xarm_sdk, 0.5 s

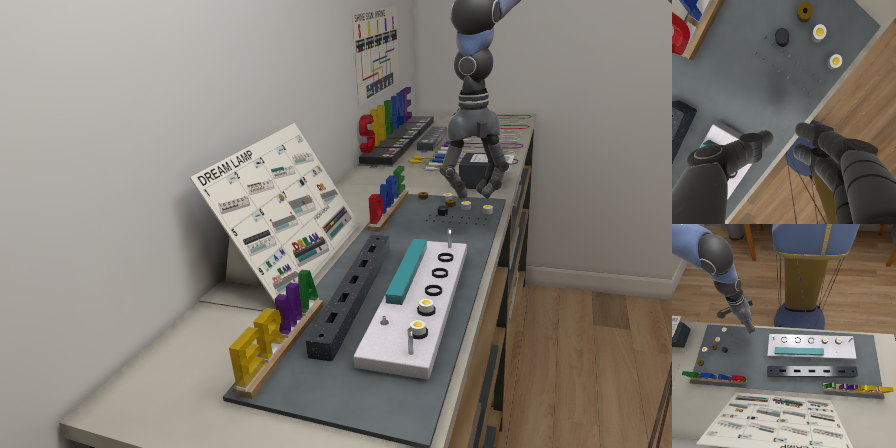R 533 -279 989, -1 1 -100, -85 -53 1, 26, tips 0 -25 177, 15 24 178, -15 23 178. Base. Camera 372 836 1392, 37 -84 -39, -92 -37 -9
arm.set_servo_cartesian([532.8, -279.4, 988.5, 179.7, 1.0, -58.0])
arm.set_gripper_position(147)
arm.move_thumb(0.0, -25.4, 176.9)
arm.move_index(15.2, 23.6, 177.7)
arm.move_middle(-15.2, 23.4, 177.6)
base.move(0.0, 0.0, 0.0)

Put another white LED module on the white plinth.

arm.set_servo_cartesian([523.3, -406.2, 951.0, 179.8, 0.2, -51.0])
arm.move_thumb(0.0, -25.3, 176.9)
arm.move_index(15.2, 23.5, 177.8)
arm.move_middle(-15.2, 23.7, 177.6)
